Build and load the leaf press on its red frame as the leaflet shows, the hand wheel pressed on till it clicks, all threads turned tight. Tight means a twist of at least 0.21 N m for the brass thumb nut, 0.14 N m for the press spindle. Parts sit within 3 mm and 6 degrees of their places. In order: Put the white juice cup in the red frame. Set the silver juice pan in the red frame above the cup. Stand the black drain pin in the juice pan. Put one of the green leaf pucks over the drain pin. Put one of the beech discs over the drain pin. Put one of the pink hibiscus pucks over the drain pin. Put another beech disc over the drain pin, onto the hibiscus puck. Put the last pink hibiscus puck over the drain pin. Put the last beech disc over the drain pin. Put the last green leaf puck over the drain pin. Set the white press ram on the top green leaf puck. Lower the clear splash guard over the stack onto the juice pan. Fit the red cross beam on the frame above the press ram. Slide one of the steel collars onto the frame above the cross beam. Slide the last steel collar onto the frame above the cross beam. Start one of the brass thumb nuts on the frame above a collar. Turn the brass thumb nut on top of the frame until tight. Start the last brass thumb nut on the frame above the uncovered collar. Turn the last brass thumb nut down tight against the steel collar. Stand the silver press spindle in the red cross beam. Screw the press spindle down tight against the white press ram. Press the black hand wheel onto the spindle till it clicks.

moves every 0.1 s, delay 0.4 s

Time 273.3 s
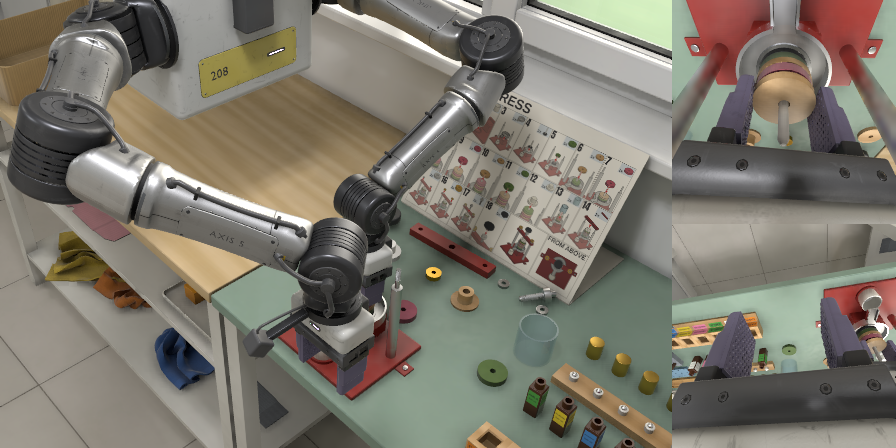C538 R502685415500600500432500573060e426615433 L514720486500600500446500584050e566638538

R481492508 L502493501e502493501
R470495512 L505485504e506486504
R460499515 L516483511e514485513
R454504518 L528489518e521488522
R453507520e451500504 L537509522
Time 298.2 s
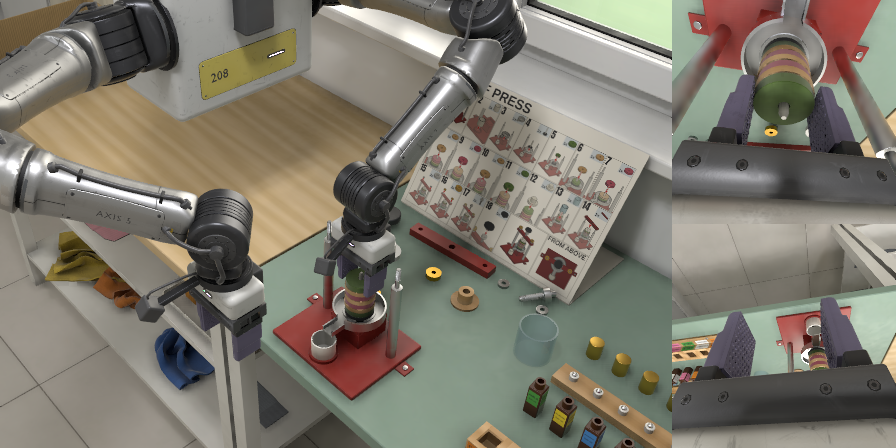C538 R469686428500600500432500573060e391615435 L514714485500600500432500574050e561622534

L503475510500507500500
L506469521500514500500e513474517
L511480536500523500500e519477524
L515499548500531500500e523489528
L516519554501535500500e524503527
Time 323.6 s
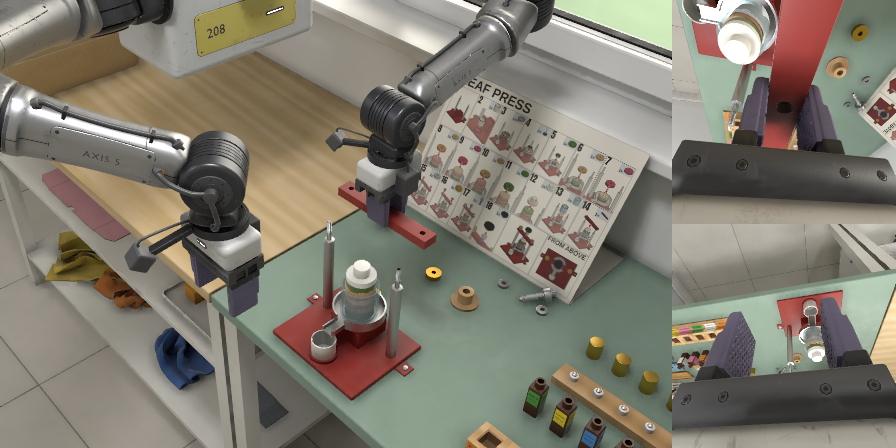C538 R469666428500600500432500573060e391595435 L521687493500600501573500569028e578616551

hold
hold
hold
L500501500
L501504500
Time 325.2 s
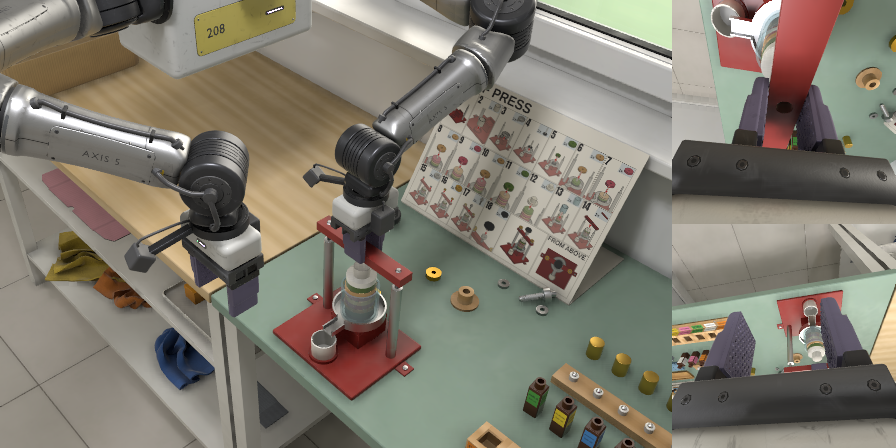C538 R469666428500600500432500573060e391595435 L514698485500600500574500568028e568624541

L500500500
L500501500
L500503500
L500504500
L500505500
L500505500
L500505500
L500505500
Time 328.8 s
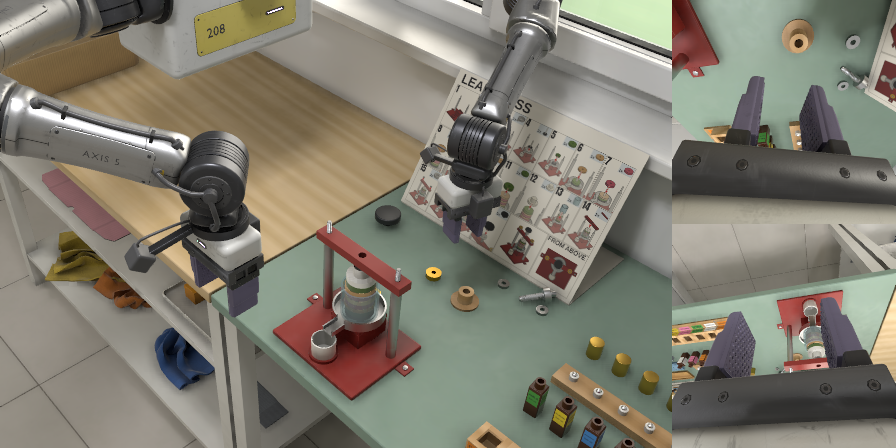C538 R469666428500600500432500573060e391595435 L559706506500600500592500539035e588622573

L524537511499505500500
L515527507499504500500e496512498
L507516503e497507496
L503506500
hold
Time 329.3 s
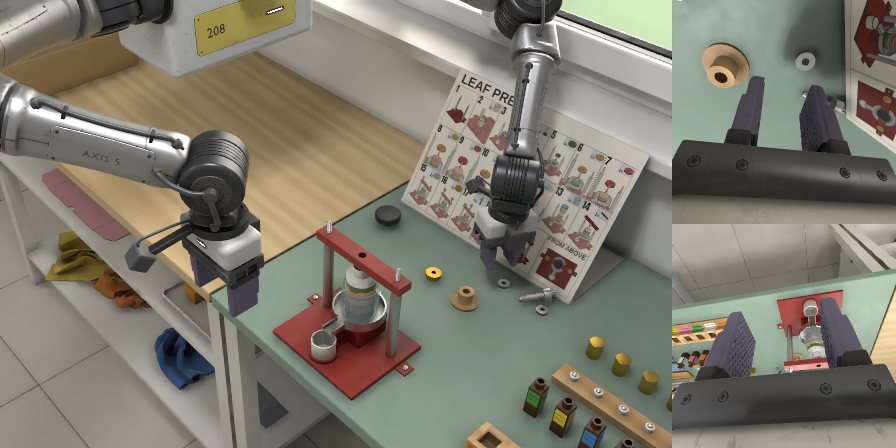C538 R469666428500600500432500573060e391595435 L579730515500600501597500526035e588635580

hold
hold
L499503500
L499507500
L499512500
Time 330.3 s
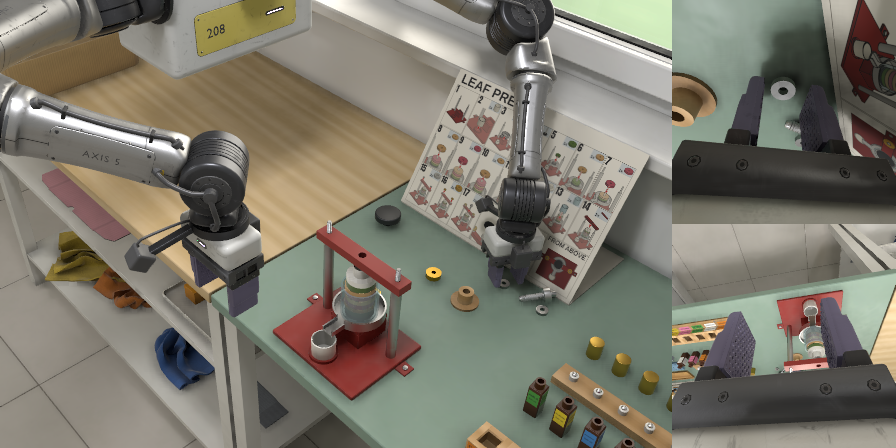C538 R469666428500600500432500573060e391595435 L583742517500600500598500522035e585641579

hold
L500500500500500500465
hold
hold
hold
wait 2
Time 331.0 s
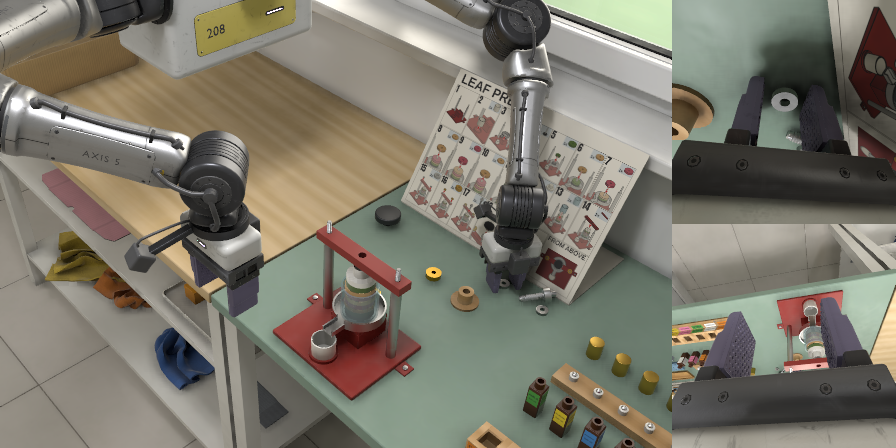C538 R469666428500600500432500573060e391595435 L583744517500600500598500522035e584643578

hold
hold
L499496499
L496489497500501500500
L490478491500503500500
L482467485500505500500
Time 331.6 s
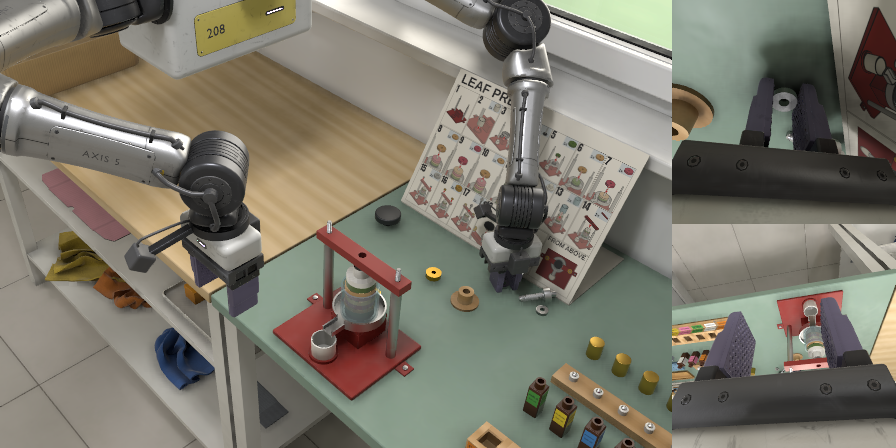C538 R469666428500600500432500573060e391595435 L583744517500600500597500522020e584643578

L475459478500507500500e504476487
L471456475500508500500e502474482
L468454473501508500500
L467454472501509500500
L466454472500509501500
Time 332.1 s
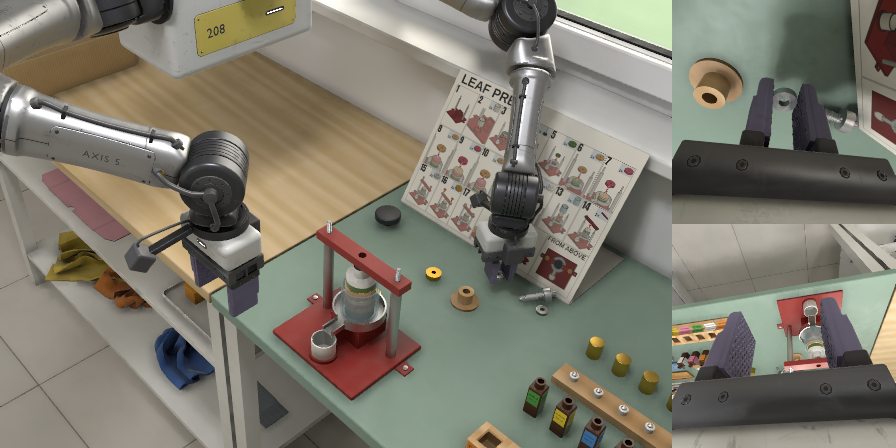C538 R469666428500600500432500573060e391595435 L578733513500600499599500517020e586638578

L466454471500509501500
L466454471500509500500
L465456470500510500500e488475470
L462461468500510500500
L459468466500511500500
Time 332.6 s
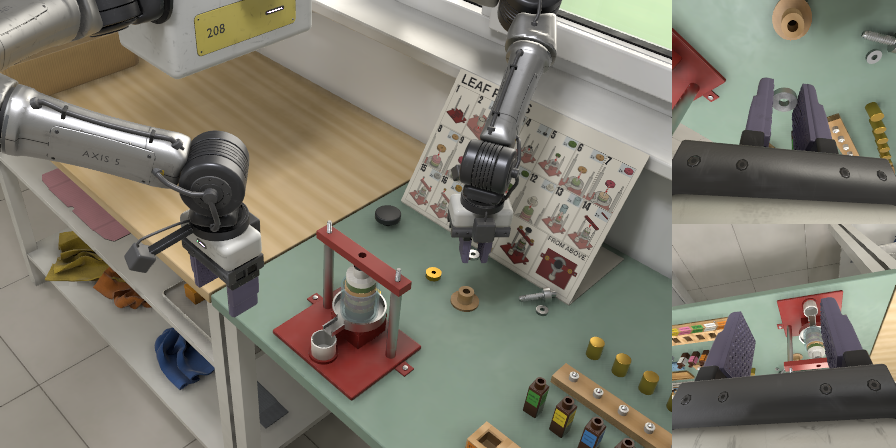C538 R469666428500600500432500573060e391595435 L560709498500600500600500501020e585625568

L458480465500511500500
L459494466500511500500
L466505472500509501500e473506469
L478510482500506500500
L490509491499503500500
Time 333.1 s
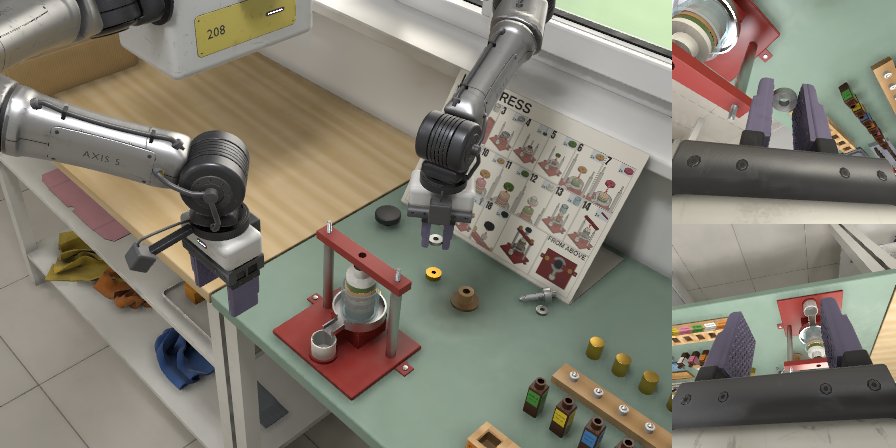C538 R469666428500600500432500573060e391595435 L540688482500600500598500482020e578615552

L497506497
hold
L500500500500500500500
hold
L500501500
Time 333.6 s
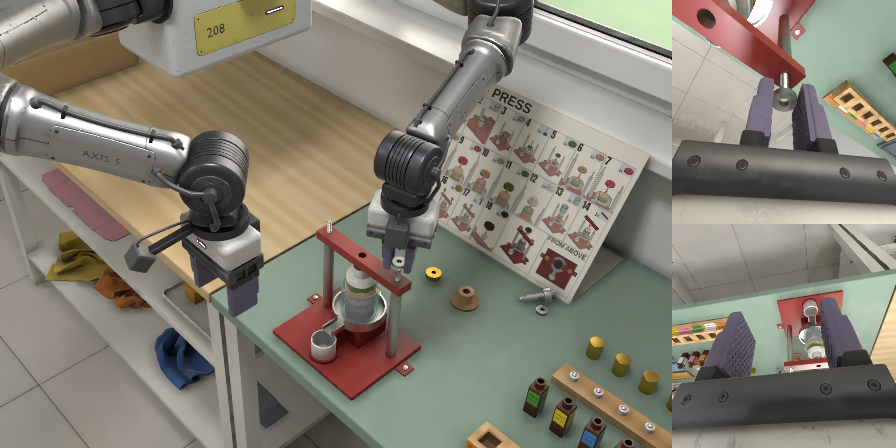C538 R469666428500600500432500573060e391595435 L527691471500600500596500471020e566617538

L500502500
L500506500
L500509500
L500512501
L501514500
L500514500
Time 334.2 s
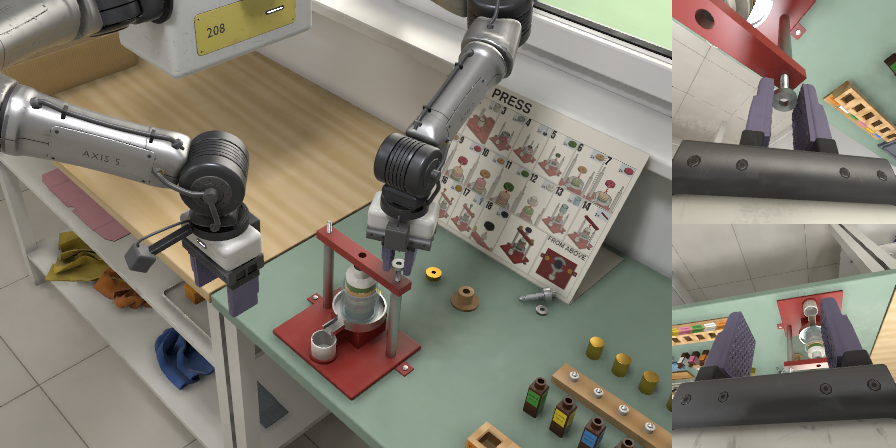C538 R469666428500600500432500573060e391595435 L527692471500600500596500471020e566618538

L500509500
L500504500
L500502500
hold
hold
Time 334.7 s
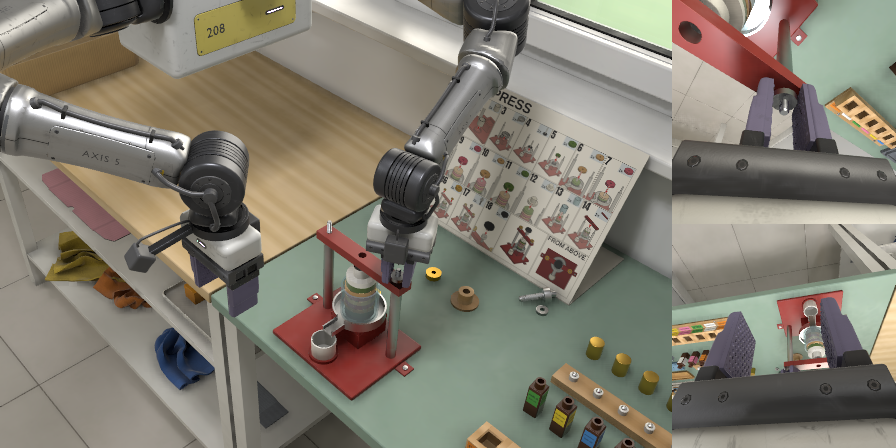C538 R469666428500600500432500573060e391595435 L527698471500600500596500471020e565622538

L500500500
hold
hold
hold
L500500500500500500510
L500500500500500500509
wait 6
L500497501500499500500
L501490503500497500500
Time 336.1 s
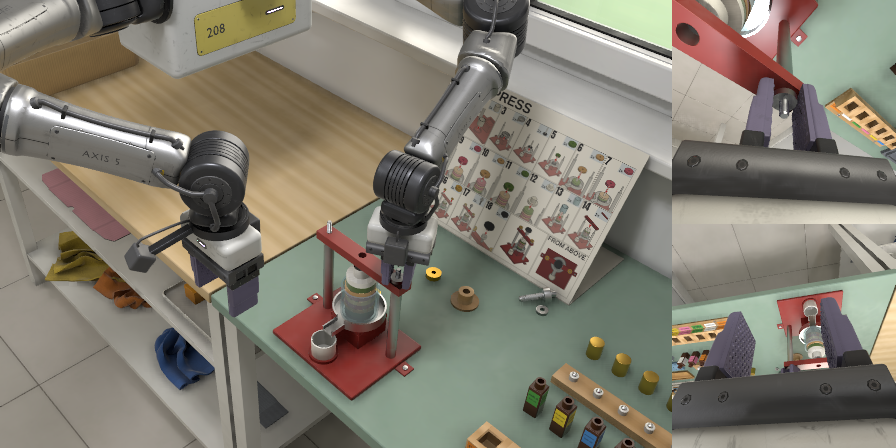C538 R469666428500600500432500573060e391595435 L527699471500600500596500471021e565622538

L504482509500491500500
L509475521500481500500
L513473532500472500500
L515477538500465500500e527481531
L517484540500462500500e526484534
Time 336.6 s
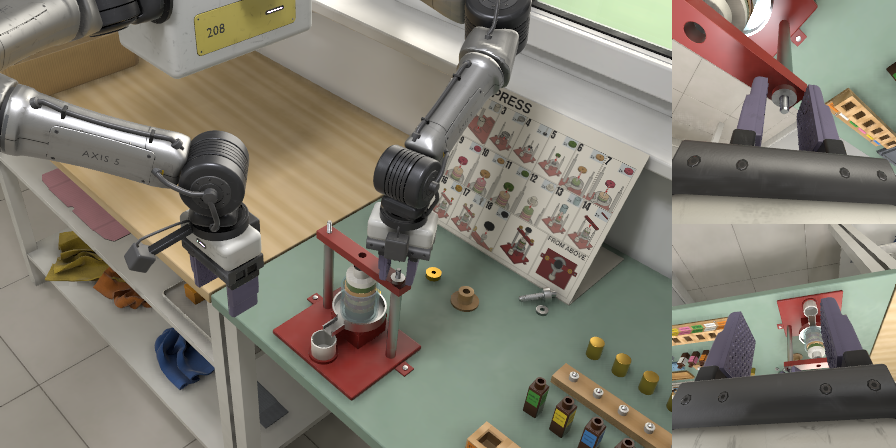C538 R469666428500600500432500573060e391595435 L527696472500600500597500474029e566621538

L519491538501460500500e523491534
L521497534501460500500e520497533
L523504527500460500500e517501531
L525511520500460500500e513505526
L528518513500460500500e509511521
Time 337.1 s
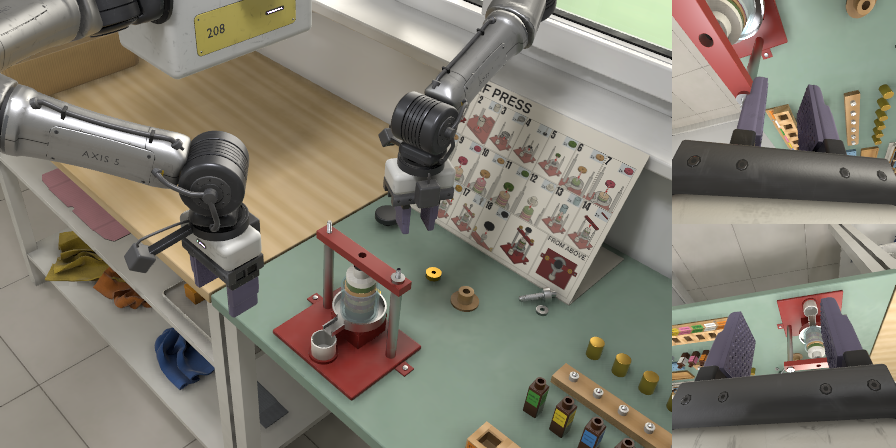C538 R469666428500600500432500573060e391595435 L535685490500600499595500531029e578612552

L531525507500460500500e506516516
L533530503500460500500e504518513
L534532500500460500500e502519510
L534533498500461500500
L534534498500461500500
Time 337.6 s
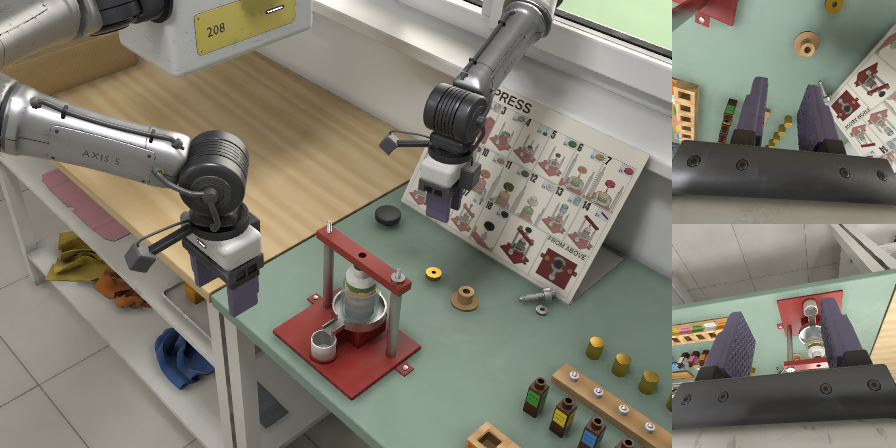C538 R469666428500600500432500573060e391595435 L549690501501600500550500587029e586614567

L535535498500460500500
L535535498500460500500
L534534498500461500500e494521498
L534534497499461499500e493519495
L535534497499461499500
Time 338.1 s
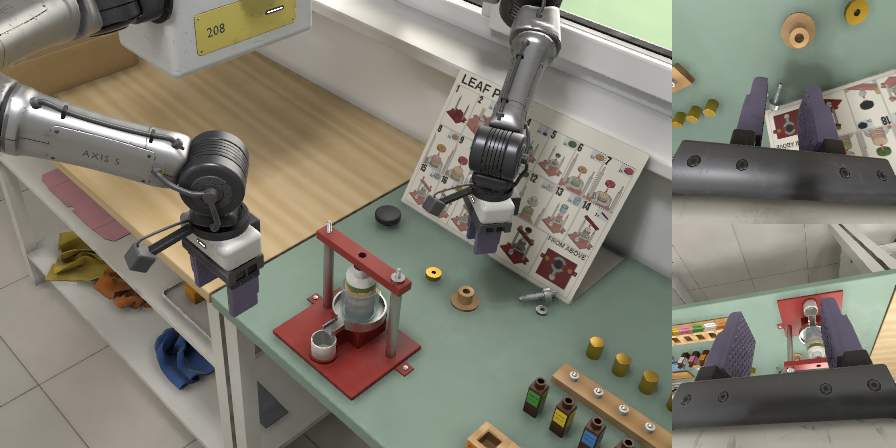C538 R469666428500600500432500573060e391595435 L567707500500600500479500598029e587625572

L534534498500461500500
L533533498500461500500
L530530497499465499500
L523523498499473499500
L514514498500483500500
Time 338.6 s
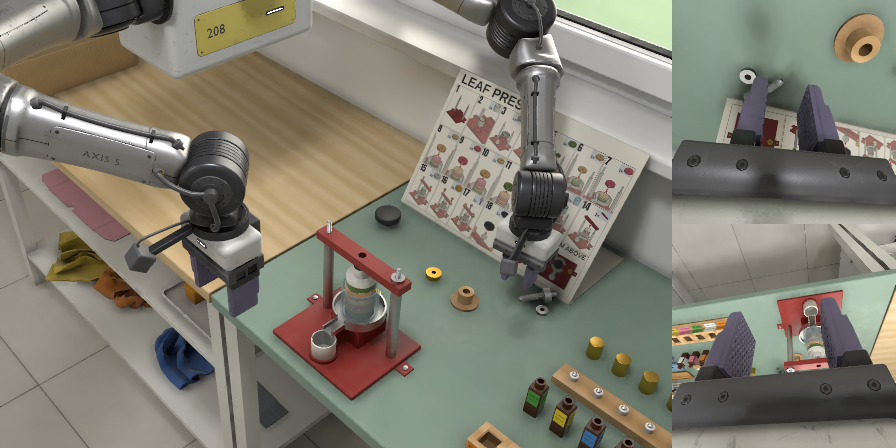C538 R469666428500600500432500573060e391595435 L585726499500600500419500558029e583637570

L506506498500493500500
hold
hold
L500499501500500500504
hold
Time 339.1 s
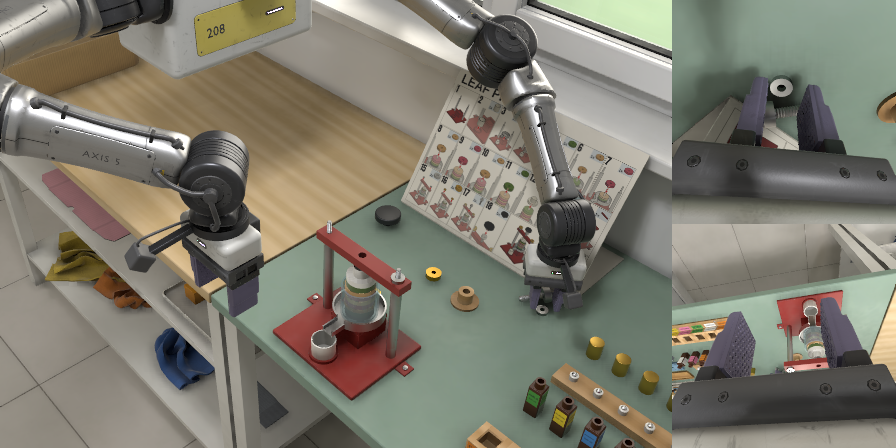C538 R469666428500600500432500573060e391595435 L598738498500600500401500512029e576648565

L500500500
hold
hold
L500502500
L500506500
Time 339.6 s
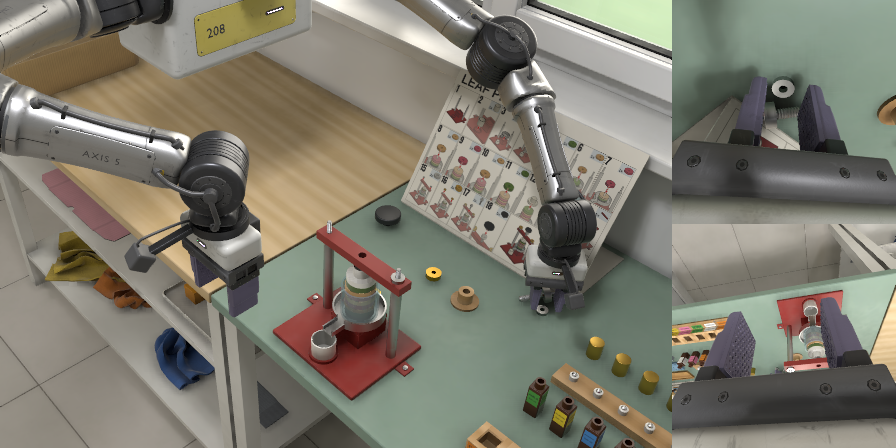C538 R469666428500600500432500573060e391595435 L598738498500600500401500512033e576649564

L500511499
L499514499
L499512499
L500508500
L501503500
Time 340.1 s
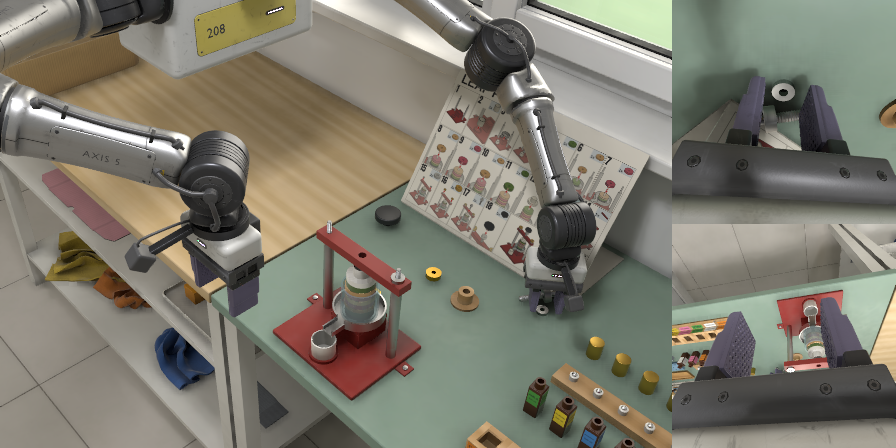C538 R469666428500600500432500573060e391595435 L598740498500600500401500512033e575650564

hold
hold
L500500500500500500466
hold
hold
hold
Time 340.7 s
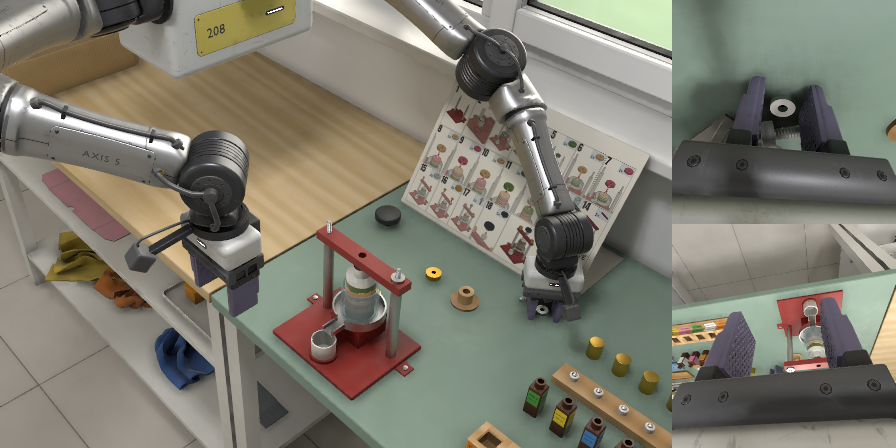C538 R469666428500600500432500573060e391595435 L598744498500600500401500512033e571653561

hold
hold
L498497500
L495490500e509489505
L488481500500501500500
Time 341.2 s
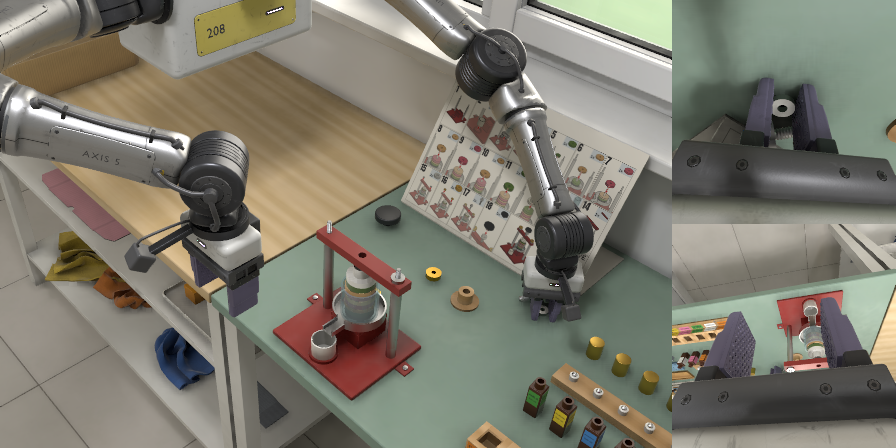C538 R469666428500600500432500573060e391595435 L598744498500600500401500512020e571653561

L476470500500502500500
L463463500
L456459500500502500500
L452457499500503501500e514472507
L450456499501503501500e510473502
L450456499501502501500e507475499
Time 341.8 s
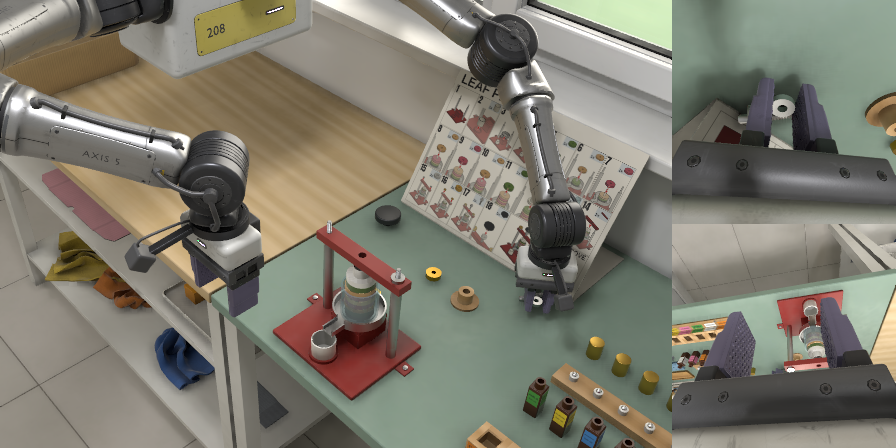C538 R469666428500600500432500573060e391595435 L592737498500600500401500514020e577646566

L450457500500502500500e505478497
L450457499500503500500e502479492
L449458499500503501500e499481488
L447460498501503501500e496481483
L444464498501503501500
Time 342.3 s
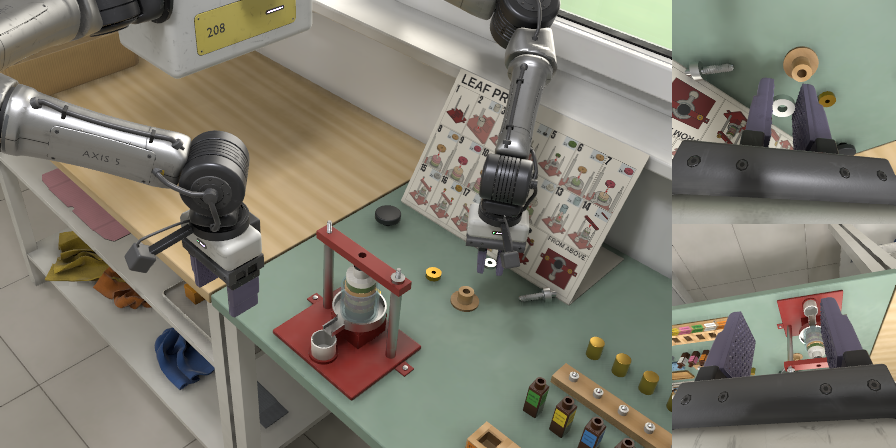C538 R469666428500600500432500573060e391595435 L567714498500600500402500518020e585632570

L442471499500503500500
L439481499500503500500
L436492499500503500500
L436502499500503501500
L442508499500503501500e472511466
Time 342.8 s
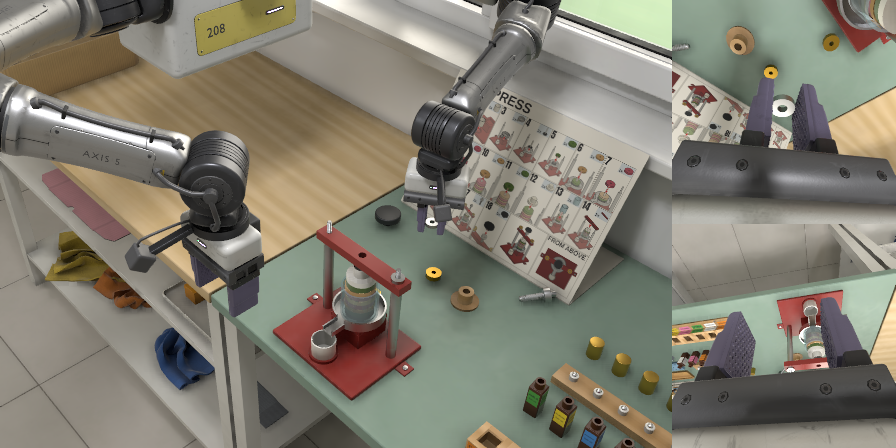C538 R469666428500600500432500573060e391595435 L540693498500600500403500523020e584622563

L457510500500503500500e476508473
L473508499
L488504500
L497501500
hold
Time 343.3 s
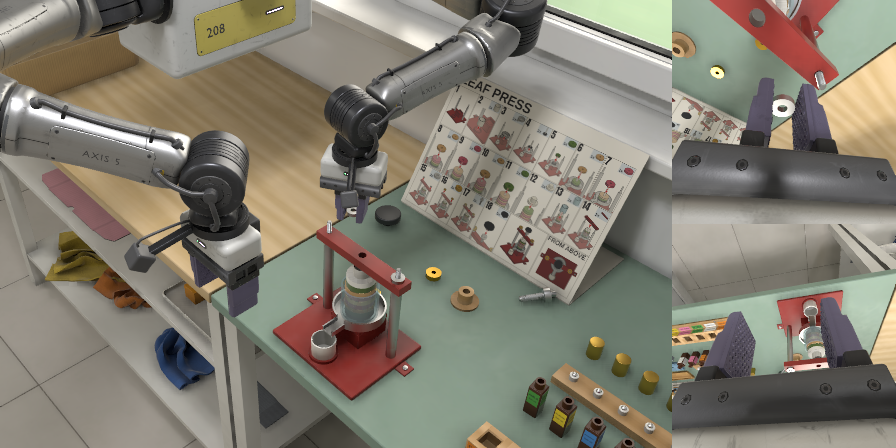C538 R469666428500600500432500573060e391595435 L507689498500600500404500528020e572624545

hold
L500502500
L501504500
L501507500
L501510500
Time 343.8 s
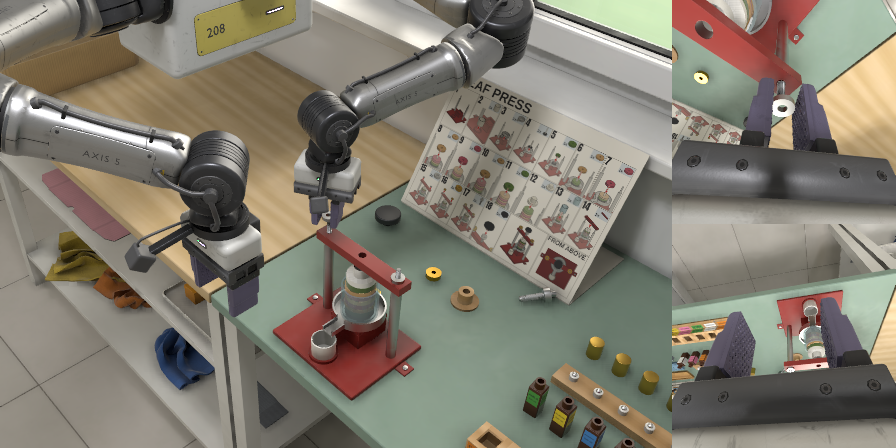C538 R469666428500600500432500573060e391595435 L500691498500600500404500529020e567626541

L501513500
L500514500
L500511500
L500507500
hold
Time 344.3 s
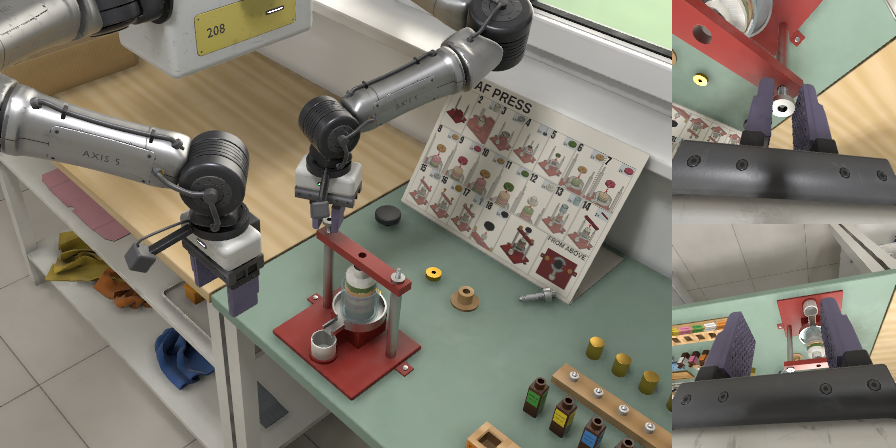C538 R469666428500600500432500573060e391595435 L500694498500600500404500529020e567628541

hold
L500500500
hold
hold
hold
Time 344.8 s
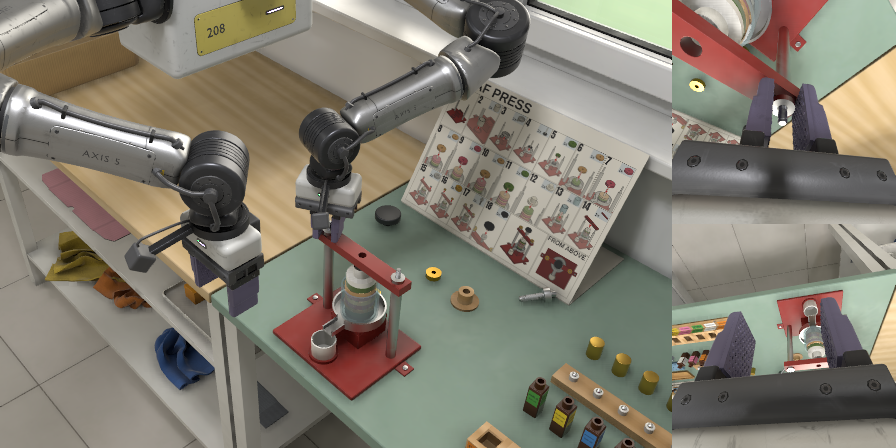C538 R469666428500600500432500573060e391595435 L500699498500600500404500529020e566631541

L500500500500500500510
L500500500500500500509
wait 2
L500497500
L501490501
L505481503
L515472507
L526474512
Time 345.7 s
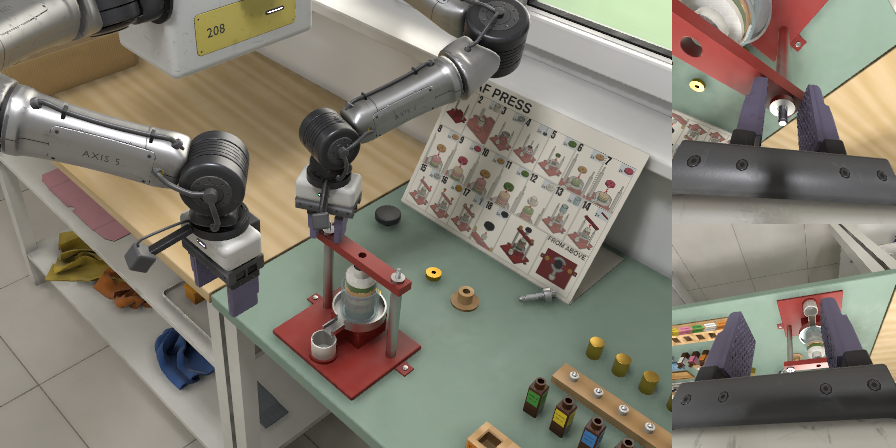C538 R469666428500600500432500573060e391595435 L500699498500600500404500529029e566631541

L538491518
L544513522
L544532522e523510539
L541542520e517514535
L538548518
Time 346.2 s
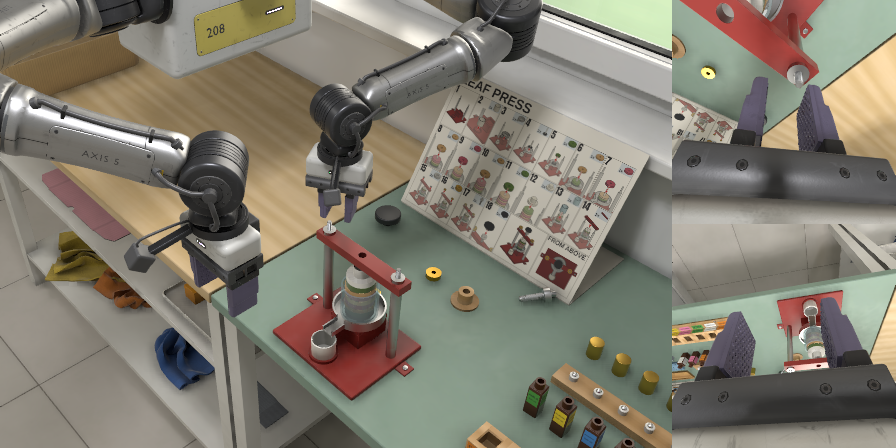C538 R469666428500600500432500573060e391595435 L506688501500600500404500529029e572624546

L536550518
L535551518
L535551517
L535550516e501518520
L531545515e500516516
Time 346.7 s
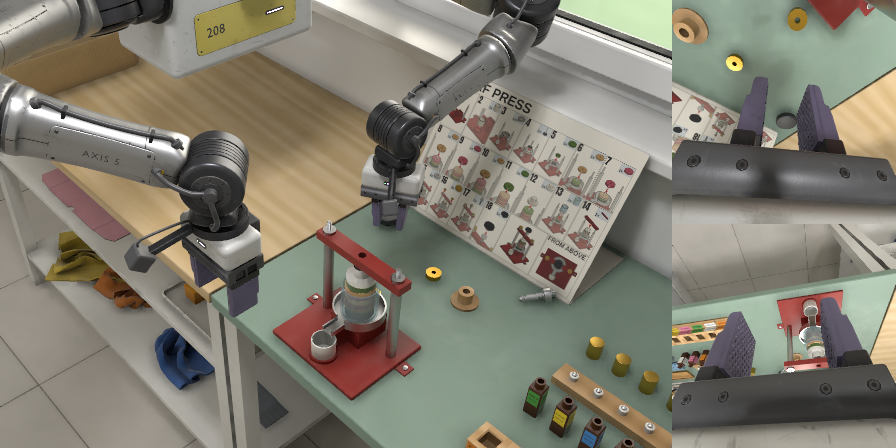C538 R469666428500600500432500573060e391595435 L529705511500600500404500529029e583629565

L523534512e499513511
L515522508
L507509503
L502502500
hold
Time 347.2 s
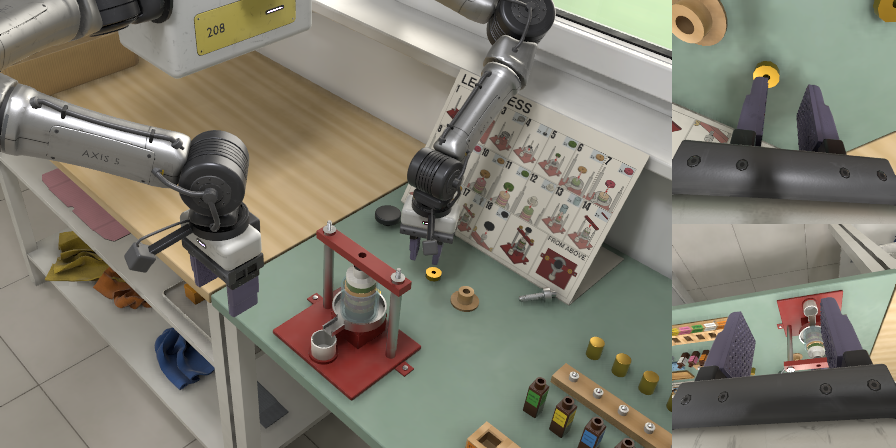C538 R469666428500600500432500573060e391595435 L547731520500600500404500529029e585640577

L500500500
L500500500500500500513
hold
hold
hold
hold
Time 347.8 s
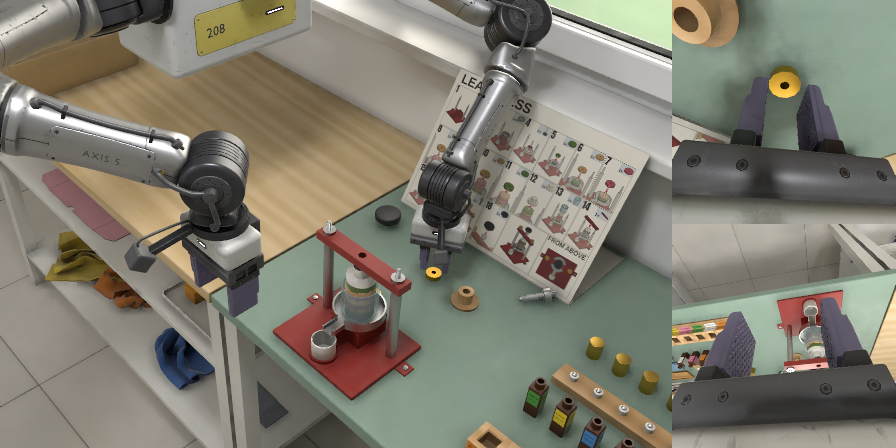C538 R469666428500600500432500573060e391595435 L551737522500600500404500529029e585643579

hold
L500501500
L499505500
L499510500
L499515499
L500516499
L500512500
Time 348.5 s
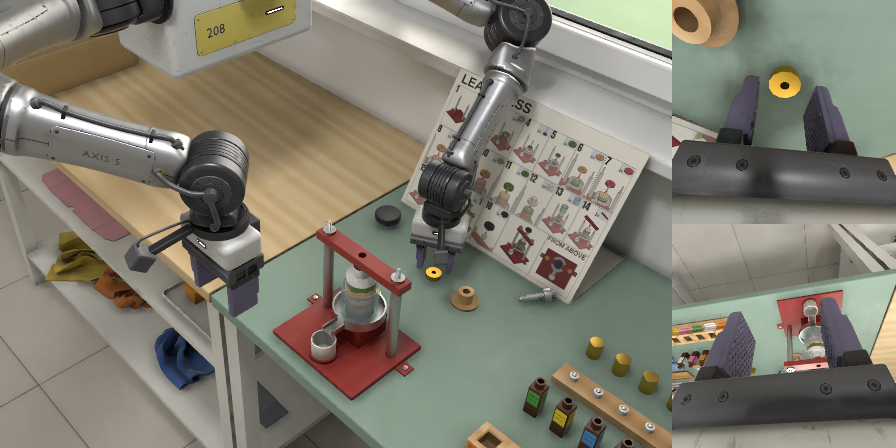C538 R469666428500600500432500573060e391595435 L551737522500600500404500529042e584643579

L500507500
hold
hold
hold
L501500500500500500460
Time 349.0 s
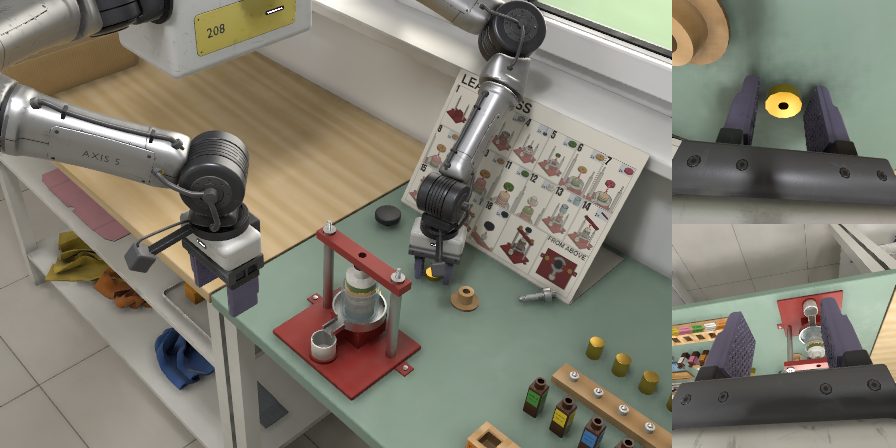C538 R469666428500600500432500573060e391595435 L550744522500600500404500529042e582647578

L501500500500500500460
L500500500500500500460
hold
L500500500500500500460
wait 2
L498494499500497500500
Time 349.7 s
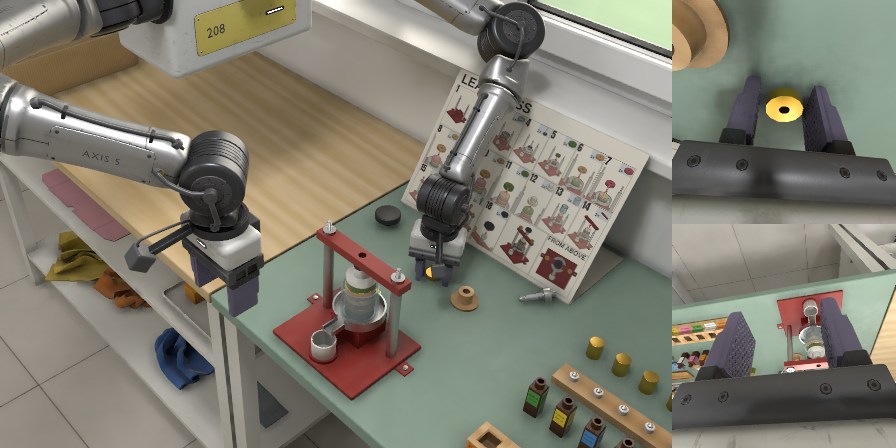C538 R469666428500600500432500573060e391595435 L551744522500600500404500529035e582647578

L495485498500494500500
L488471494500485500500
L480459491500475500500e505486497
L474451488500468500500
L471449486500464500500
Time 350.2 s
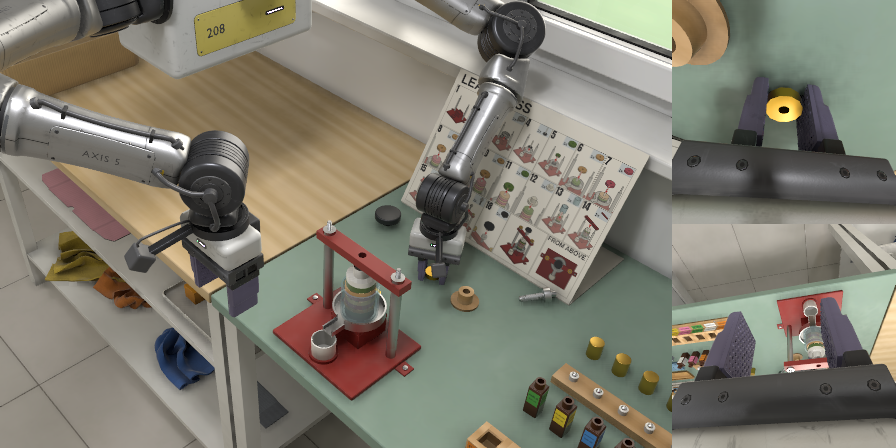C538 R469666428500600500432500573060e391595435 L550743521500600500404500527028e582647578

L469448486500461501500
L468447486500460501500e497492484
L467447485500460500500e495490478
L466448484500460500500e492491473
L462454482500462501500e487495468
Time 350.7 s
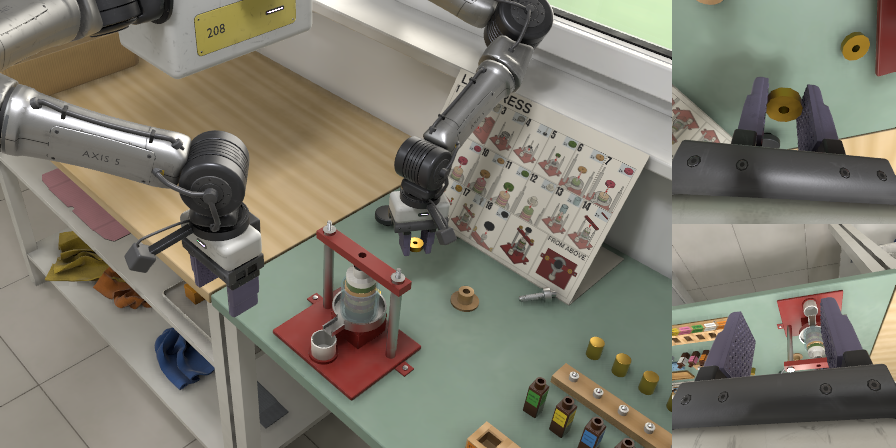C538 R469666428500600500432500573060e391595435 L538719516500600500403500475028e584642577

L458460481500465501500e482497463
L455475479500471500500
L454491479500477500500
L464504484500485500500
L478510490500492500500
